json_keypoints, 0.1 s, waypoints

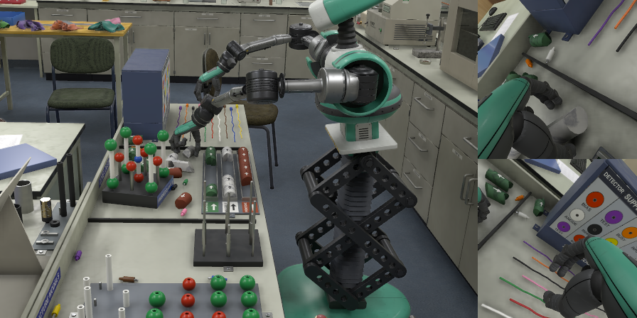R 504 -300 953, 0 0 -100, 100 -2 0, 28, tips 15 25 124, 24 68 126, 6 69 125, -9 41 66, -21 39 59. L 577 -95 816, 0 0 -100, -91 42 0, 61, tips 15 -9 124, 23 -85 126, 7 -85 125, -10 -41 65, -21 -39 58. Base. Camera 492 1932 1562, -5 -93 -36, -100 4 3
{"right": {"points": [503.5, -299.7, 1072.9, 479.6, -299.3, 952.9, 527.9, -300.1, 953.0], "thumb": [15.1, 25.2, 124.3], "index": [23.5, 68.4, 125.6], "middle": [6.5, 68.6, 125.3], "ring": [-9.5, 40.7, 65.9], "little": [-21.1, 38.9, 59.4]}, "left": {"points": [577.0, -94.5, 936.4, 540.2, -77.6, 816.4, 613.9, -111.5, 816.4], "thumb": [14.8, -8.9, 124.3], "index": [23.5, -84.9, 125.8], "middle": [6.7, -85.0, 125.5], "ring": [-9.9, -40.8, 64.9], "little": [-21.0, -38.7, 58.1]}, "base": [0.0, 0.0, 0.000]}

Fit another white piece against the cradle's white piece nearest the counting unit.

{"right": {"points": [502.9, -299.5, 1073.3, 479.2, -299.6, 953.3, 527.3, -300.4, 953.4], "thumb": [15.1, 25.3, 124.5], "index": [23.7, 68.4, 125.8], "middle": [6.8, 68.5, 125.5], "little": [-20.5, 39.0, 58.8]}, "left": {"points": [593.3, -101.8, 936.4, 556.0, -84.3, 816.6, 629.6, -118.1, 816.1], "thumb": [14.9, -8.9, 124.3], "index": [23.4, -85.1, 125.8], "middle": [6.7, -85.2, 125.5], "ring": [-9.9, -39.9, 66.5], "little": [-21.2, -38.7, 59.0]}, "base": [0.0, -0.7, 0.000]}
